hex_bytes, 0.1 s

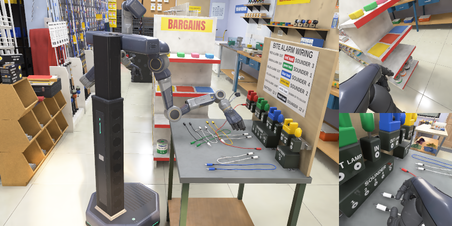R 459 618 1523, 48 87 12, 24 0 -97, 9, tips 18 30 106, 18 64 108, 6 43 74, -10 41 66, -21 39 60. L -227 480 2107, 22 97 -14, -52 0 -85, 72, tips 15 12 123, 15 -106 124, 6 -44 74, -10 -40 66, -21 -39 59. Base. Camera 661, 2 33 94, 100 -5 0

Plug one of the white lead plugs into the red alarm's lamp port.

8097FA829800800800E8D800800800800800800800800800800800800800800800800800800800800800402800800800800800800800800800800800800800800800800800800
